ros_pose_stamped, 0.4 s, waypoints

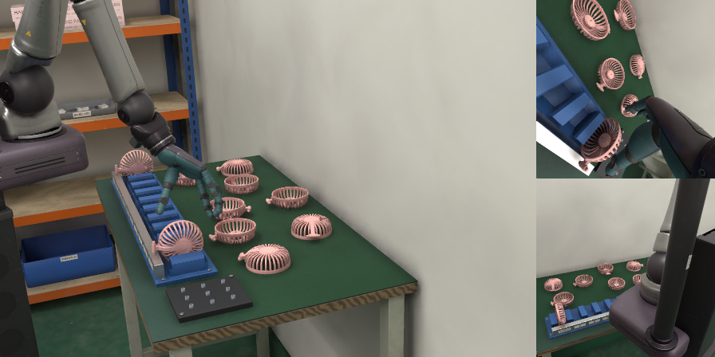R 239 -325 898, -34 -41 -85, 93 -27 -24, 96, tips 15 -13 123, 21 101 126, 4 106 125, -12 107 122, -27 101 104. Base. Camera -436 -1461 1408, 58 74 -32, 77 -63 -5
pose: {position: {x: 0.2387, y: -0.3253, z: 0.8978}, orientation: {x: 0.749, y: 0.602, z: -0.271, w: 0.057}}
gripper: {position: 0.0960}
thumb: {thumb_x: 0.0151, thumb_y: -0.0126, thumb_z: 0.1228}
index: {index_x: 0.0210, index_y: 0.1014, index_z: 0.1256}
middle: {middle_x: 0.0039, middle_y: 0.1064, middle_z: 0.1251}
ring: {ring_x: -0.0125, ring_y: 0.1067, ring_z: 0.1218}
little: {little_x: -0.0275, little_y: 0.1008, little_z: 0.1041}
base: {forward: 0.0000, left: 0.0000, turn_left: 0.000}

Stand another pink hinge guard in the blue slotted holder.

pose: {position: {x: 0.2922, y: -0.3261, z: 0.9034}, orientation: {x: 0.745, y: 0.660, z: -0.056, w: -0.080}}
thumb: {thumb_x: 0.0152, thumb_y: -0.0112, thumb_z: 0.1234}
index: {index_x: 0.0211, index_y: 0.1043, index_z: 0.1252}
middle: {middle_x: 0.0039, middle_y: 0.1064, middle_z: 0.1250}
little: {little_x: -0.0279, little_y: 0.1031, little_z: 0.1033}
base: {forward: 0.0003, left: 0.0001, turn_left: 0.000}
